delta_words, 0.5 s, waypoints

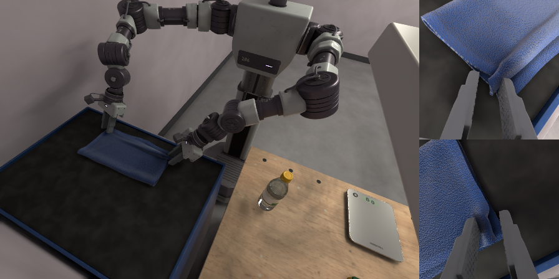R -370 601 532, -32 86 -39, -77 0 64, 26. L -97 600 403, -68 72 -13, -18 0 98, 26. Camera 613, 7 76 65, 100 -9 0

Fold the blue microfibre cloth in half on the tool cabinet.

R right 7 up 57 near 3 open 18 L right 12 up 55 away 5 open 18
